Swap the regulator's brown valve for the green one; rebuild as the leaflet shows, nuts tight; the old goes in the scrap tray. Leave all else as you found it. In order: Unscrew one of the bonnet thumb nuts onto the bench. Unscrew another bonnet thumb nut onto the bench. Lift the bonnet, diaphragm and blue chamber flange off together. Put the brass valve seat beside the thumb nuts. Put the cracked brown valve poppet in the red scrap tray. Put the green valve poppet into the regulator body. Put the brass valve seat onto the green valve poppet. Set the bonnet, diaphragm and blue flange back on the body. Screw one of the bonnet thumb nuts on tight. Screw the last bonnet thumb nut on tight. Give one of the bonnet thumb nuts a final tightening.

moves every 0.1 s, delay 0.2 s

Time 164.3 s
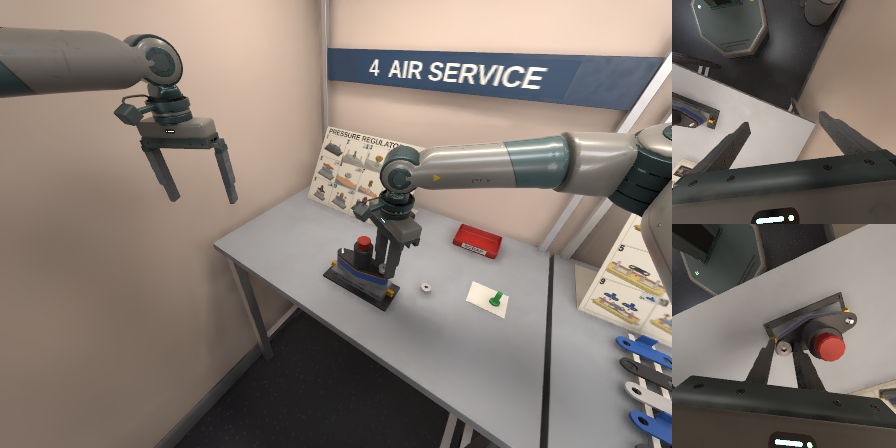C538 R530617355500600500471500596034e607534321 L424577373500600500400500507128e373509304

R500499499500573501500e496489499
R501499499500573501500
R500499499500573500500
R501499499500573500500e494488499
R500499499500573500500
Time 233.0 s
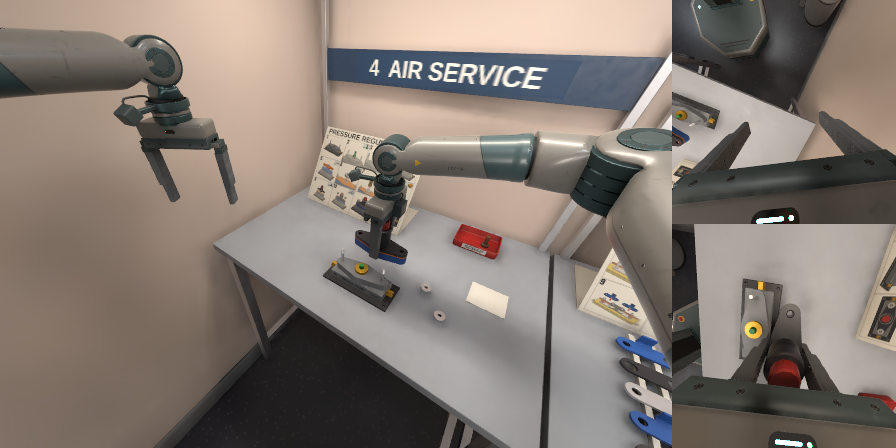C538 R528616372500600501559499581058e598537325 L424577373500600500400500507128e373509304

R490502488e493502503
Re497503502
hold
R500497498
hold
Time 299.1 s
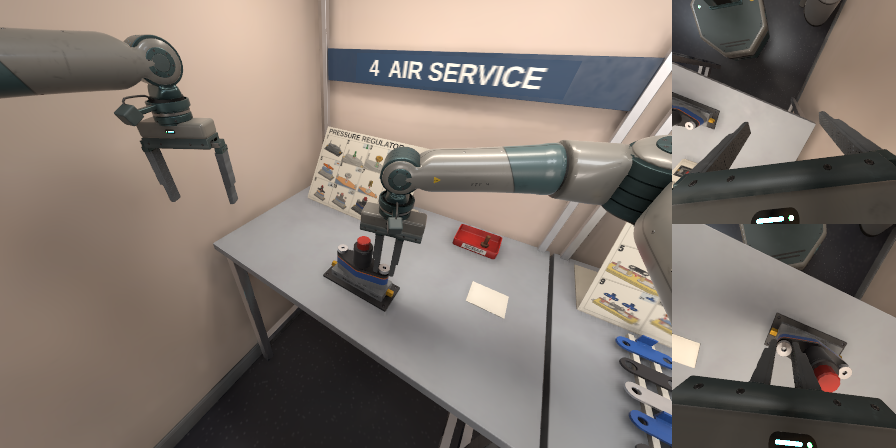C538 R530618355500600500412500547027e608539322 L424577373500600500400500507128e373509304

R501499499500574501500
R501499499500574501500
R501499499500573501500e497490499
R501499499500573501500
R501499499500573501500
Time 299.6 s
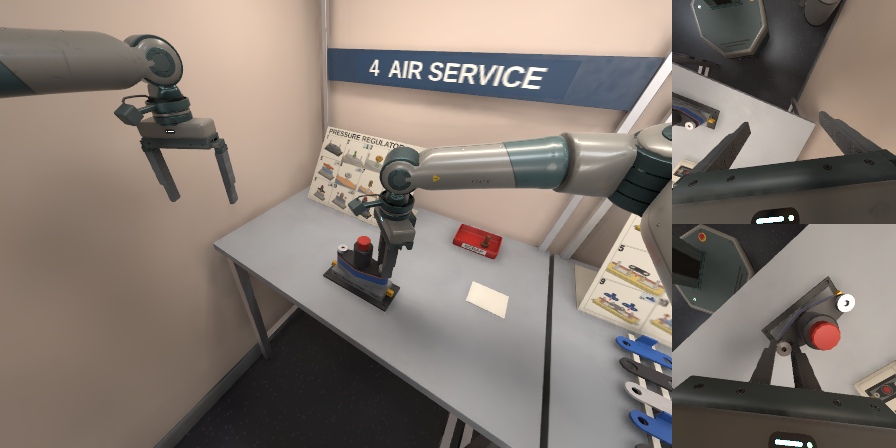C538 R530618355500600500499500600027e607535321 L424577373500600500400500507128e373509304

R501499499500573501500
R501499499499573501500e494490500
R501499499499573501500
R501499499500573501500
R501499499500574500500
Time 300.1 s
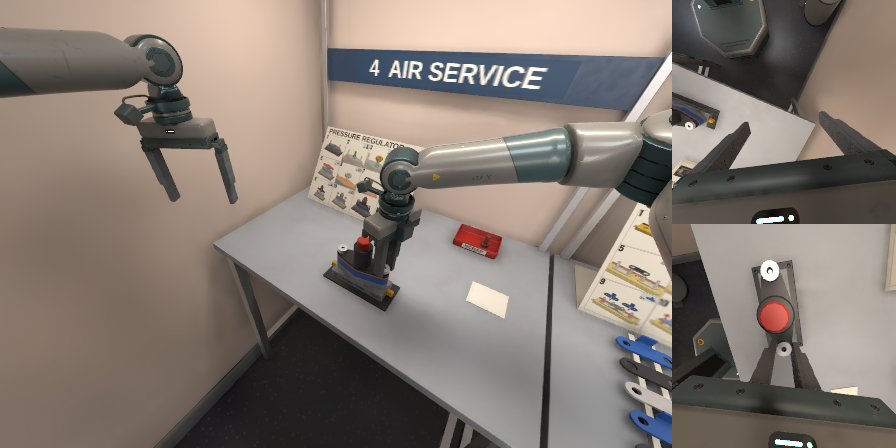C538 R530618355500600500587500549027e606530321 L424577373500600500400500507128e373509304

R501499499500574500500e494488499
R501499499500573501500
R501499499500573501500
R501499499500573501500e493486498
R501499499500573501500
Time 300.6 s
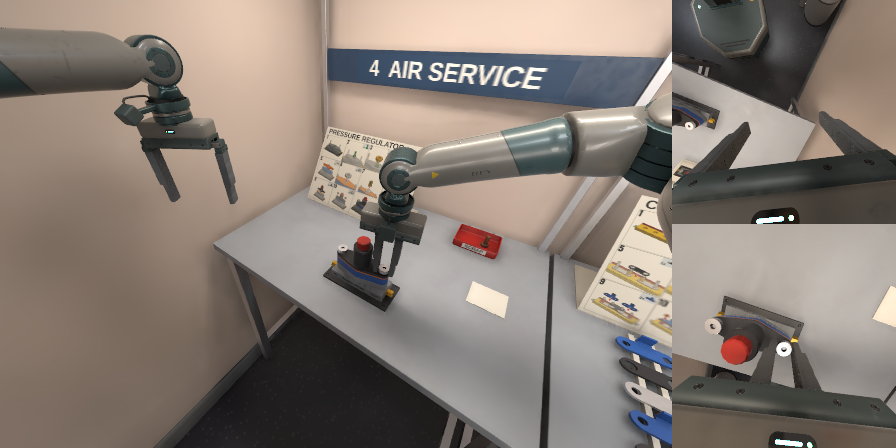C538 R530618355500600500585500447027e604525320 L424577373500600500400500507128e373509305

R501499499500562500500
R501499499500540500500
hold
R501499499500507500500
hold
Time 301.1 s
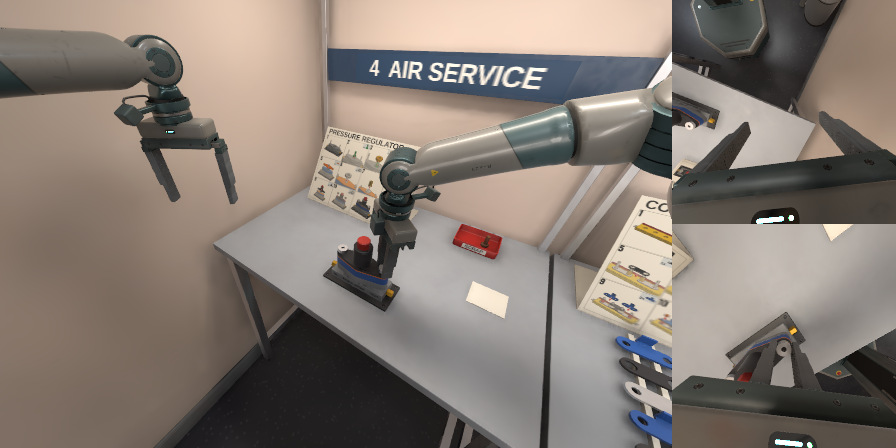C538 R530618355500600500516500401027e602519319 L424577373500600500400500507128e373509305

hold
hold
R501499499500477500510
R501499499500453500507
R500499499500435500500e504515504
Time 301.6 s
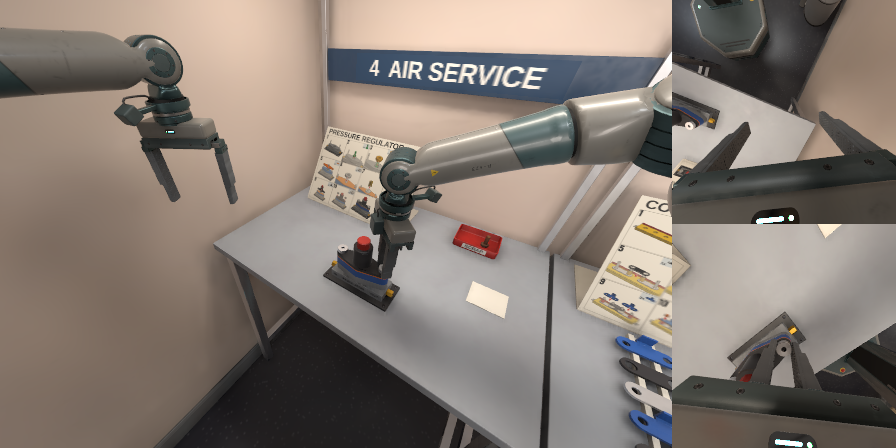C538 R530618355500600500514500401029e601519319 L424577373500600500400500507128e373509304

R501500499501429500500
R500499499501428500500
R501499499501427500500
R501499499500427500500
R501499499500427500500e503514503
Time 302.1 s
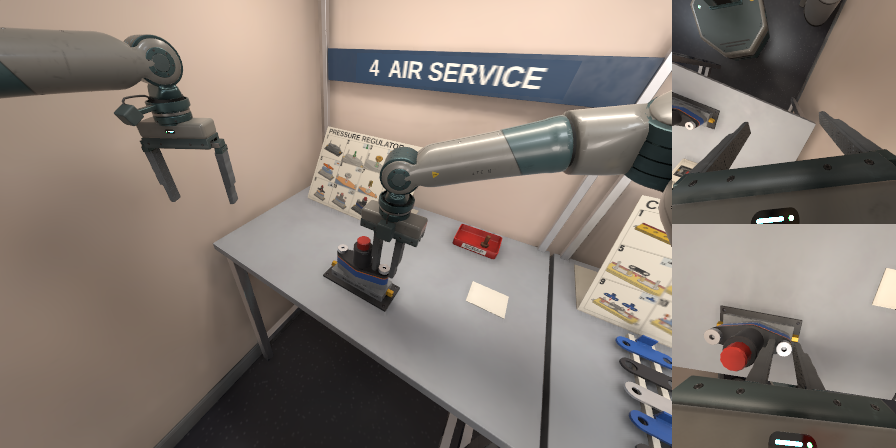C538 R530618355500600500588500452034e604524320 L424577373500600500400500507128e373509304

R501500499500427500500
R500499499501427500500
R500500499501453500500
R501499499500498500500
R501499499500539500466e496493500
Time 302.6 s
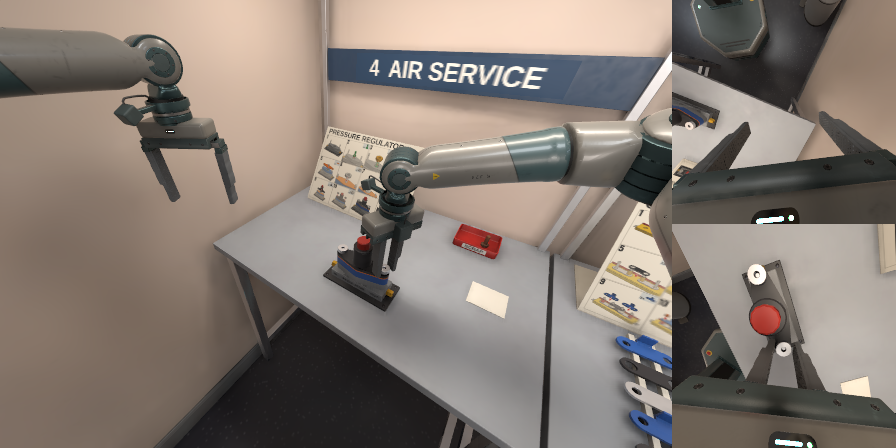C538 R530618355500600500585500553034e606530321 L424577373500600500400500507128e373509304

R501499499500562500500
R501499499500570500500
R501499499500573500500e493487499
R501499499500573500500
R501499499500574500500
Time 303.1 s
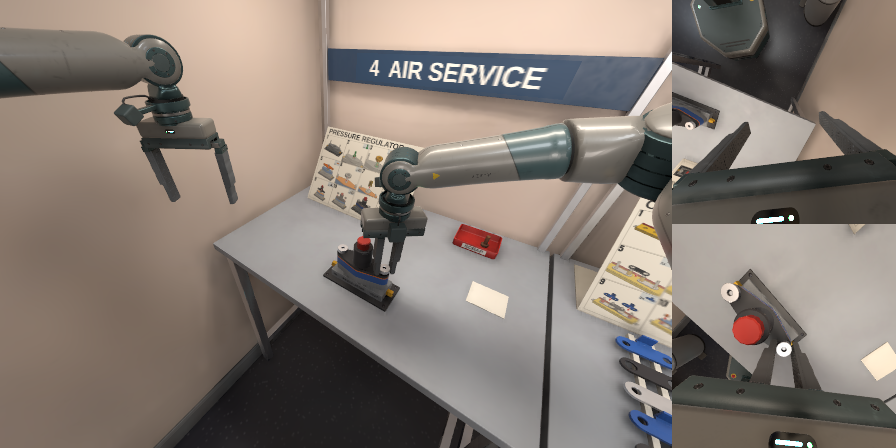C538 R530618355500600500600500496027e605528320 L424577373500600500400500507128e373509305

R500499499500575500500
R500499499500574500500e490485499
R500498499500570500500
R500498499500550500500
R501498499500528500500
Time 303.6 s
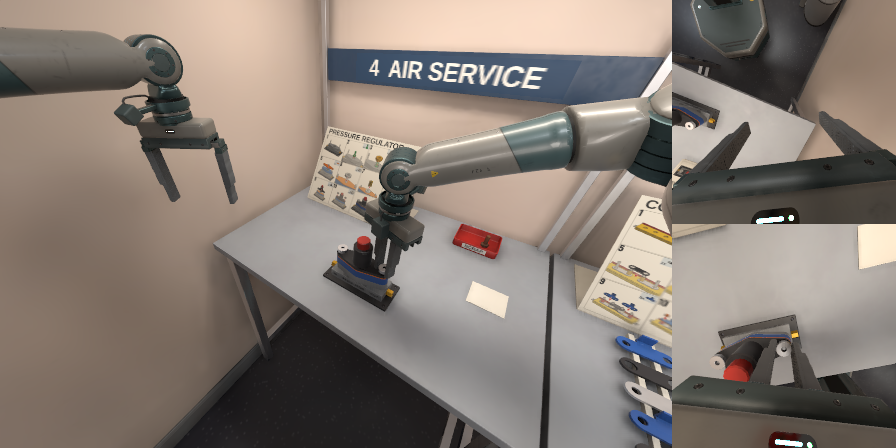C538 R530618355500600500546500411028e602522319 L424577373500600500400500507128e373509305

R501499499500511501500
hold
hold
hold
R501499499500501500510
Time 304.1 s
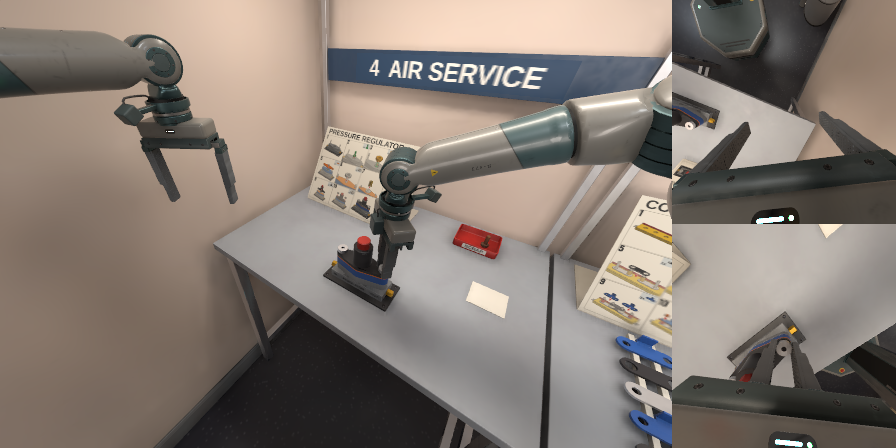C538 R530618355500600500513500401026e601519319 L424577373500600500400500507128e373509304

R501499499500501500508
hold
hold
R501494499
R501484499
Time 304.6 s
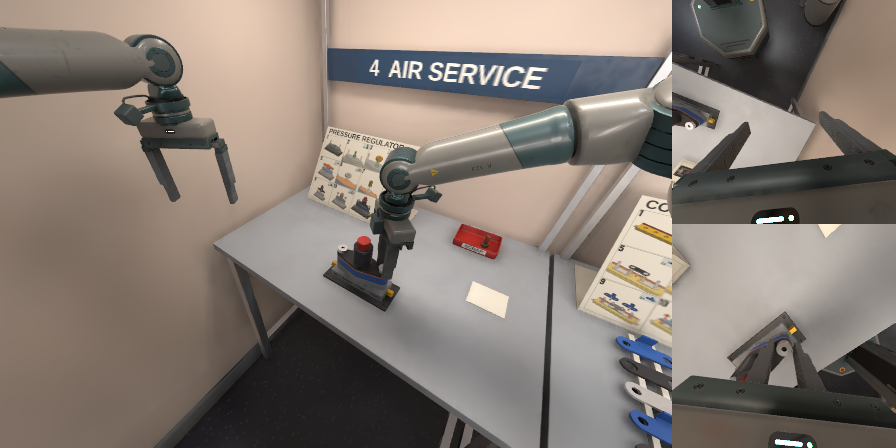C538 R530618355500600500513500401034e601519319 L424577373500600500400500507128e373509304

R501469500501492500500
R500453500501478500500
R499446502500463500500
R497447504500453500500
R492460512500447499500
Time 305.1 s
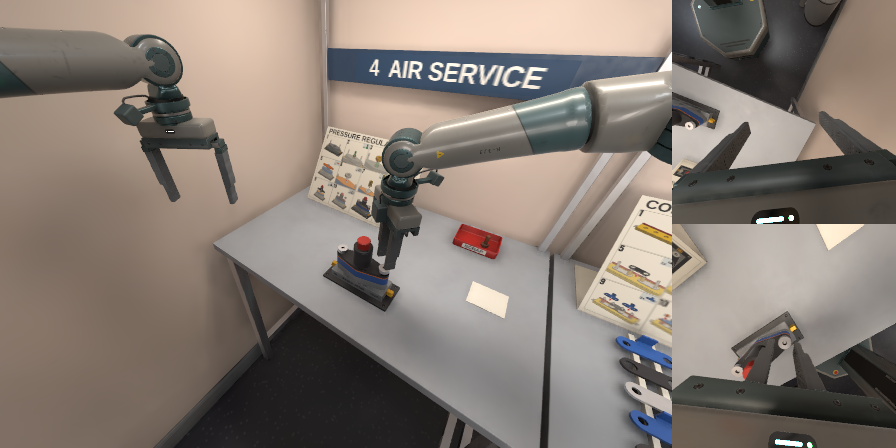C538 R530607355500600501527501404034e602516317 L424577373500600500400500507128e373509304

R485476523500445499500
R472489532500444499500e465515521
R457496538500444500500e450519527
R450498535501444500500
R451500525501444500500
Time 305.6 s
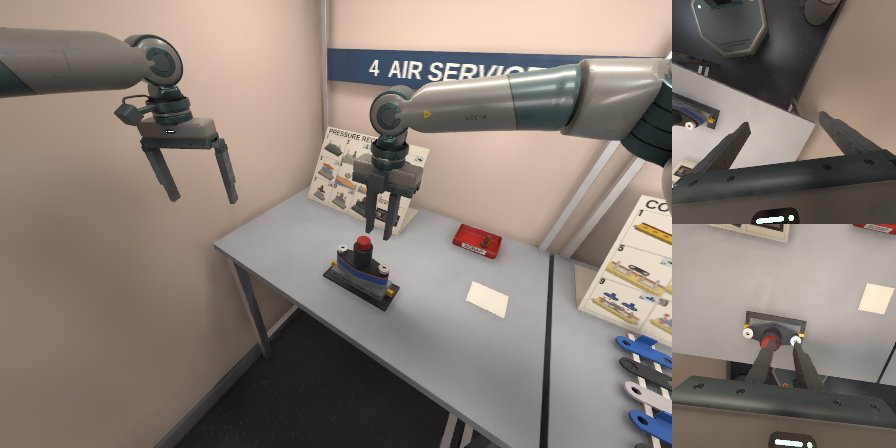C538 R523594364500600500586500450034e598516319 L424577373500600500400500507128e373509305

R461509514501444500500
R474525506501444501500
R486541503501447501500
R493552501501453501500
R497552500501464500500
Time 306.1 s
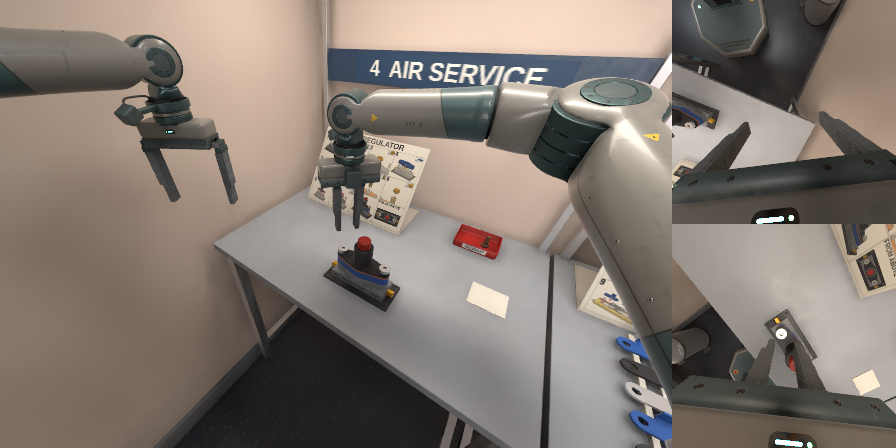C538 R507599373500600499596500529034e580524328 L425577373500600500400500507128e373509304

R499543499501479500500
R500528498
R501514498
hold
R501501499
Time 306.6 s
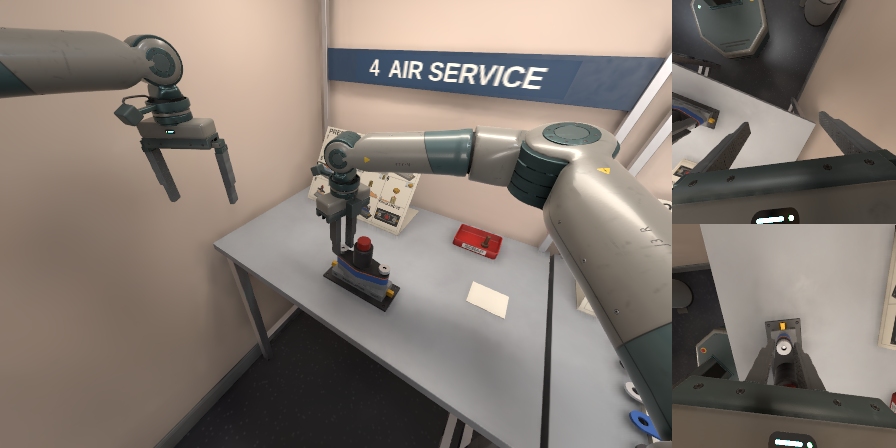C538 R505617373500600500577500563034e579537331 L425577373500600500400500507128e373509304

hold
hold
R501499499500524500466e498496499
R502499499499547501500
R502499498499565501500
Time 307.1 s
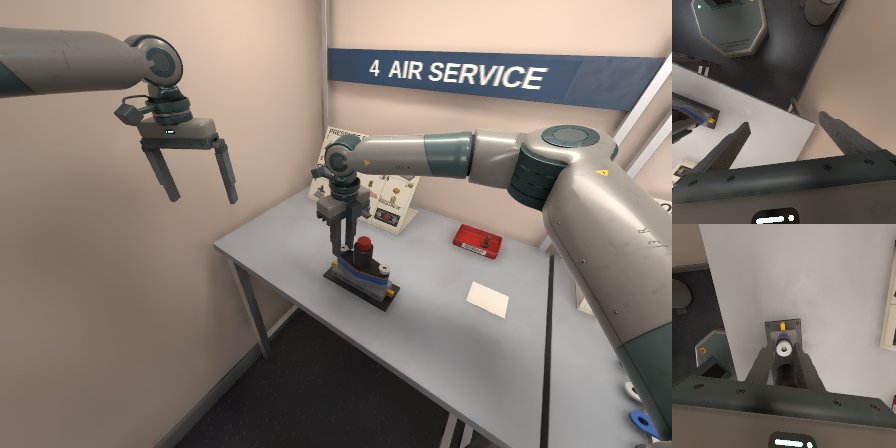C538 R505618373500600500578500563033e579538331 L425577373500600500400500507128e373509304

R503499499499571500500
R503499499500573500500
R502499499500573500500e495488498
R502499499500574500500
R502499499500574500500
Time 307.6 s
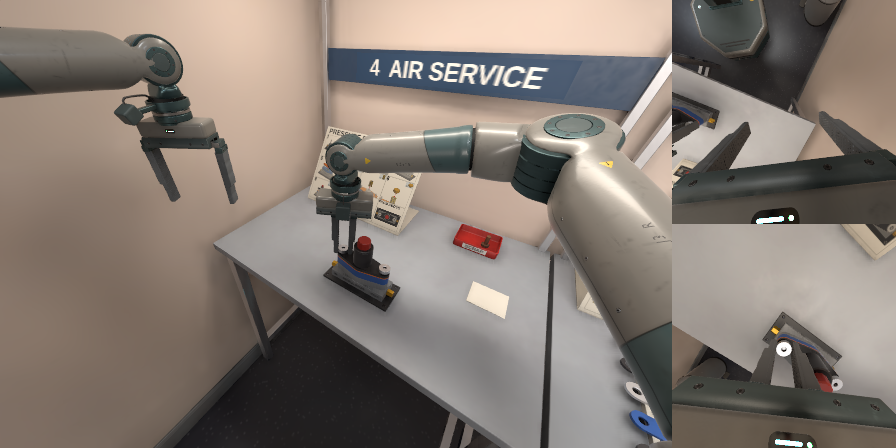C538 R505618373500600500597500475027e579535331 L425577373500600500400500507128e373509304

R502499498499574500500
R502498499499575500500
R502498498499561500500
R501498498500539500500
hold
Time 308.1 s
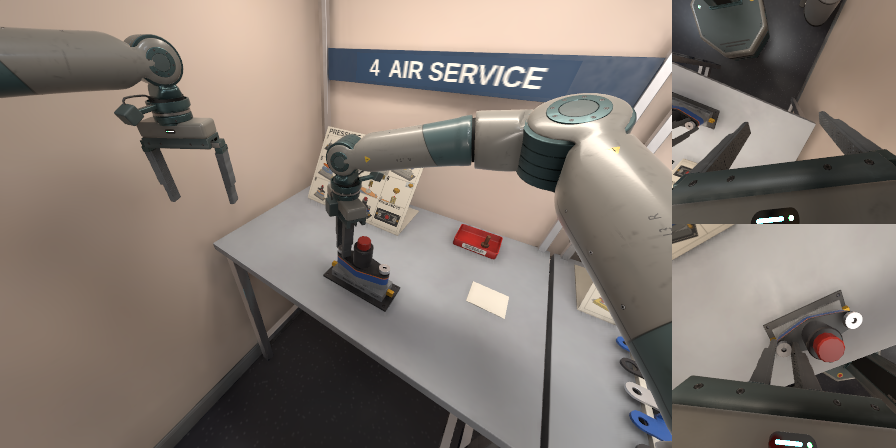C538 R506618373499600500526500403027e577529329 L425577373500600500400500507128e373509304

R501498499500507500500
R501498499
hold
hold
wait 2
R502497499
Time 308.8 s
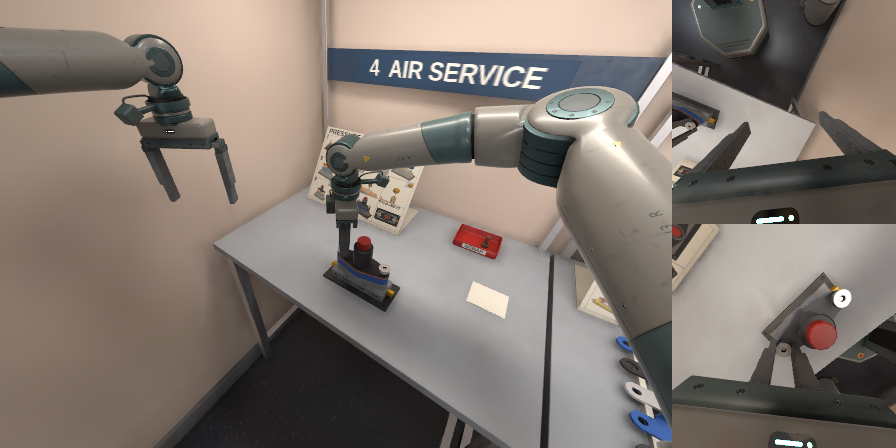C538 R506618373500600500503500400027e576527329 L425577373500600500400500507128e373509304

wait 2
R502497499500477500510
R501497499500453500507
R501497499501435500500
R501500498501430500500e502513503
R501500498501428500500
R502500498500427500500
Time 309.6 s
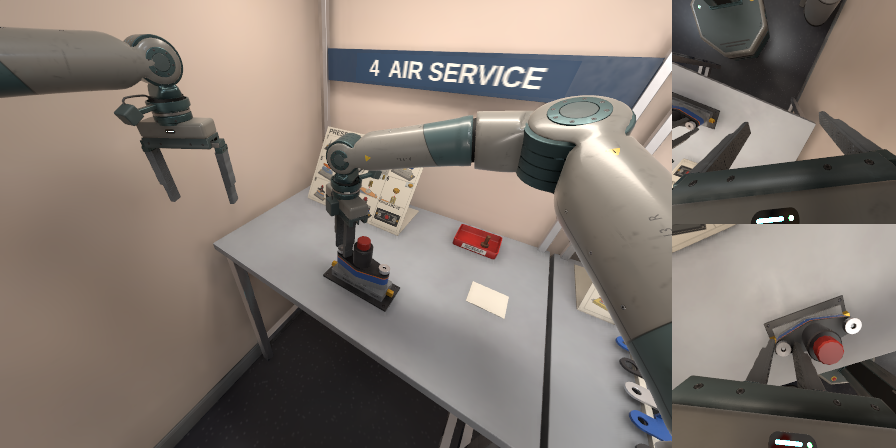C538 R505617373499600500552500415034e577530330 L425577373500600500400500507128e373509304

R501499499500427500500
R501499499500427500500
R502499499501427500500
R501499499501427500500
R501500498500453500500
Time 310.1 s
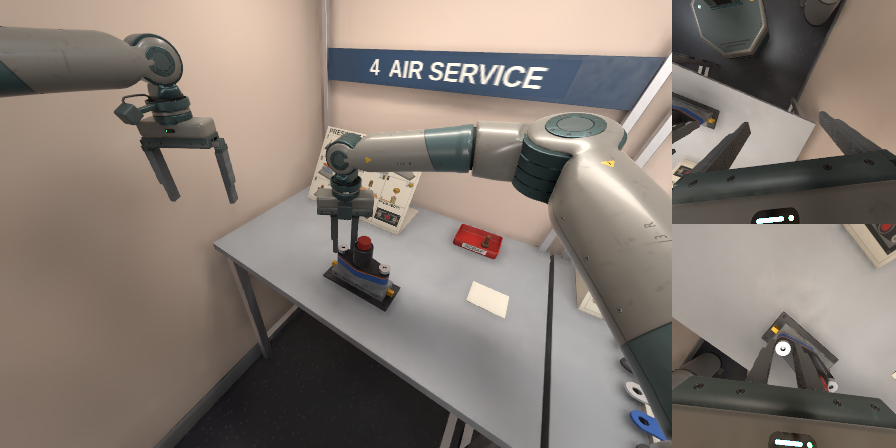C538 R506617373500600500600500504034e579535331 L425577373500600500400500507128e373509304

R501499499500498500500
R501499499500539500466e496495500
R500499499500563500500
R503499500500571500500
R503499500500574501500
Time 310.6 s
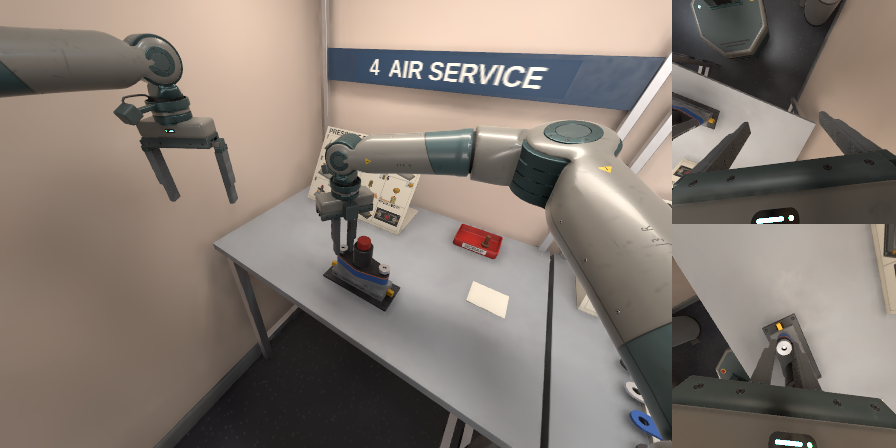C538 R506617373500600500596500526027e579537331 L425577373500600500400500507128e373509304

R503499499500575500500e494487498
R503499499500575500500
R503499499499576499500
R503499499499576499500
R503499499499563499500
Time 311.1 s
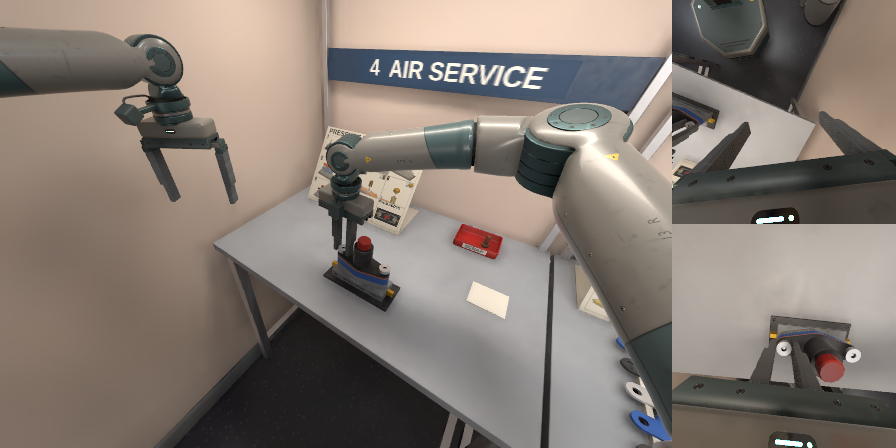C538 R505617373499600500571501429028e578532330 L425577373500600500400500507128e373509304

R502499498500539500500
R501498498500518500500
hold
hold
hold
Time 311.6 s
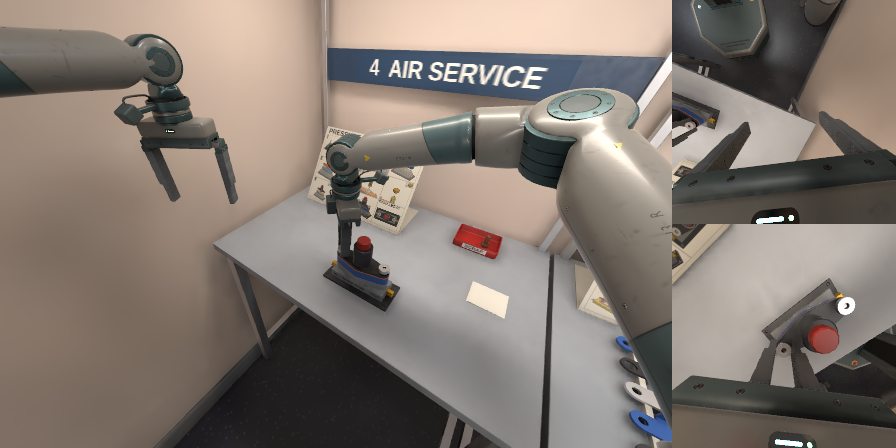C538 R506617373500600500513500401027e576528329 L425577373500600500400500507128e373509304

R501498498500502500510
R501498498500502500507
hold
hold
R501498500
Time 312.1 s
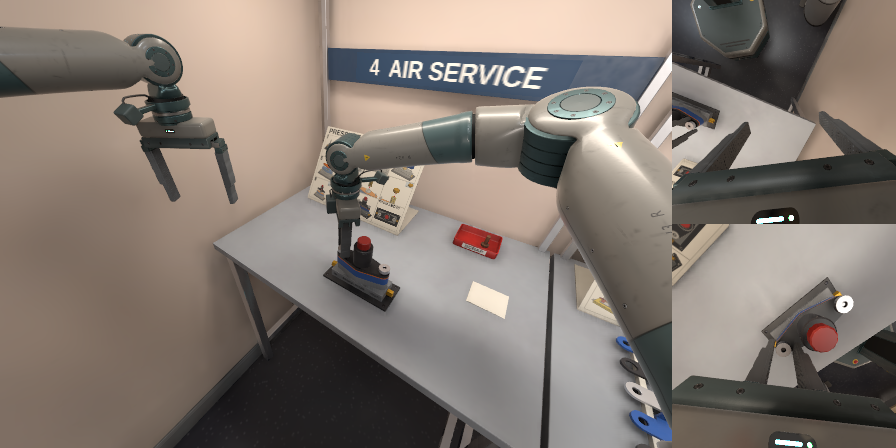C538 R506617373500600500511500401034e576527329 L425577373500600500400500507128e373509304

R501490499
R500481498500499500500
R499471496500496500500
R496465492500490500500
R491461485500472500500
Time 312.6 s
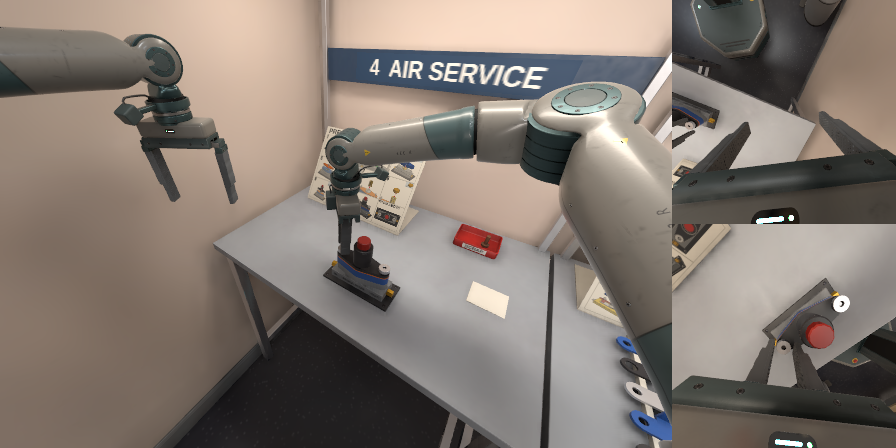C538 R506614373500600500511500401034e576526329 L425577373500600500400500507128e373509304

R486460477500452500500
R482460472500438500500
R480461470500433500536
R479462468500431500500
R479464468500430500500e491492498
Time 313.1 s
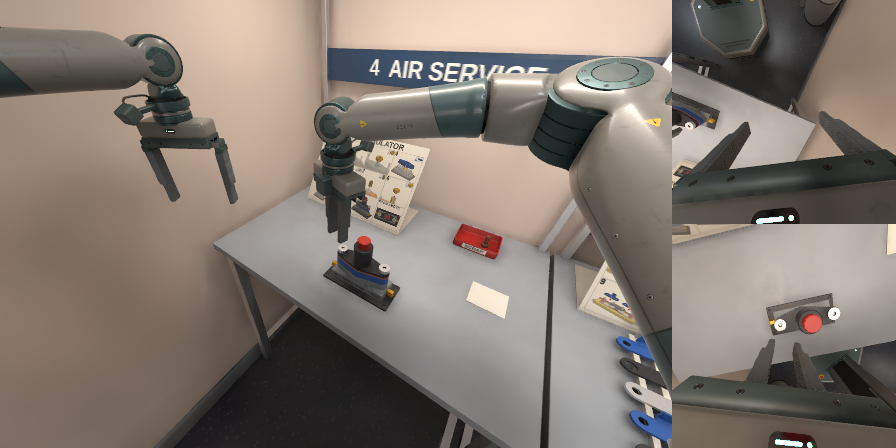C538 R500597365500600500563500422039e576520327 L425577373500600500400500507128e373509304

R481467471500430500500
R484472475500434500500
R490482484500453500500
hold
R499497496499491501500
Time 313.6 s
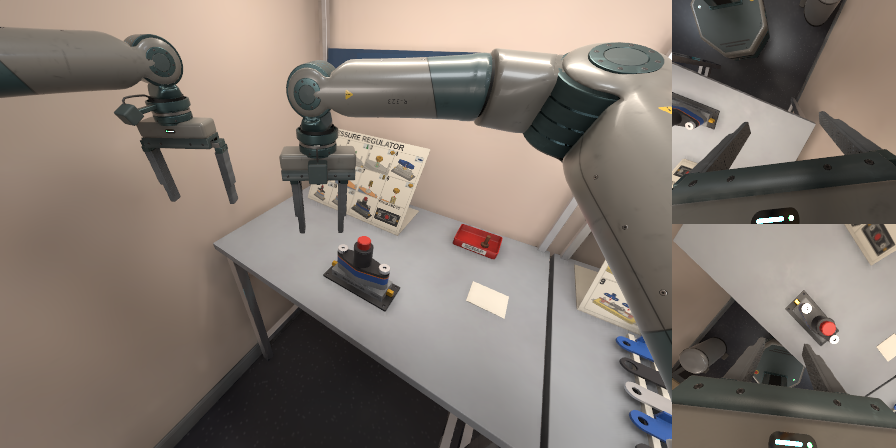C538 R492584354500600501600500510070e573516326 L425577373500600500400500507128e373509305

R501499498
hold
R501499499500500500500
hold
hold
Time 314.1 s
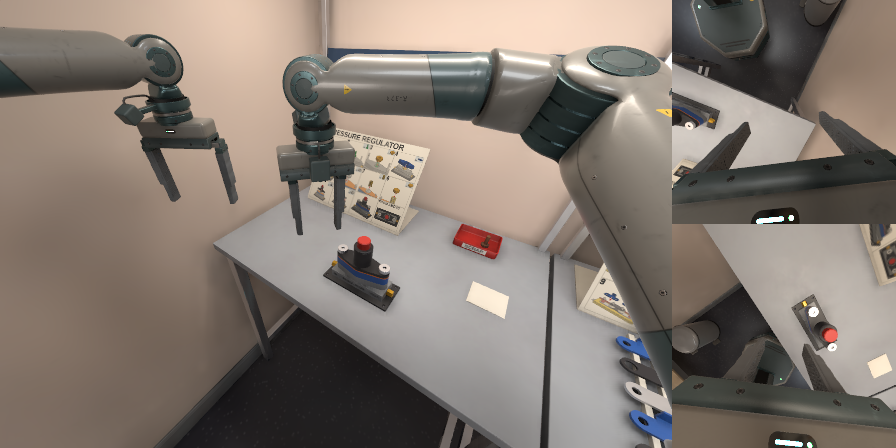C538 R491583353499600500597501524070e573517326 L425577373500600500400500507128e373509304

hold
hold
hold
hold
hold
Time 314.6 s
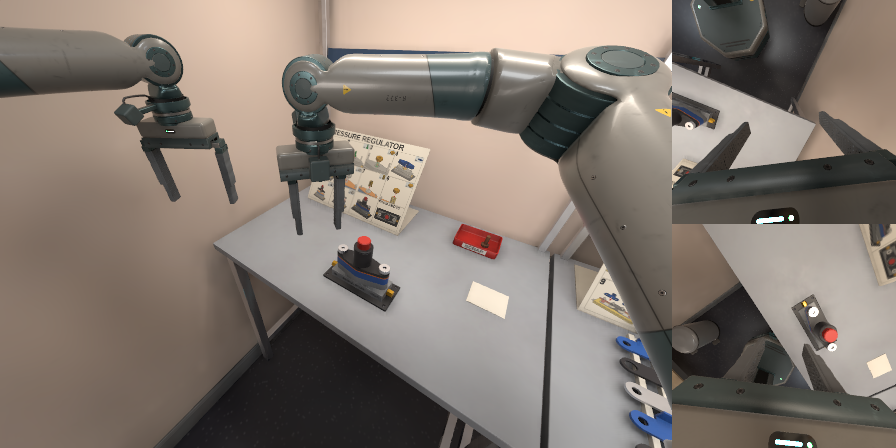C538 R491583353500600500597500524070e572517326 L425577373500600500400500507128e373509304

hold
hold
hold
hold
hold
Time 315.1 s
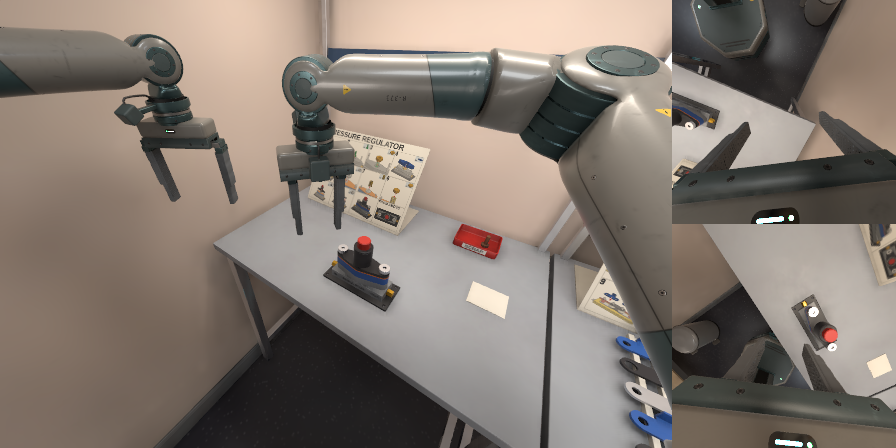C538 R491583353500600500597500524070e572517326 L425577373500600500400500507128e373509304

done
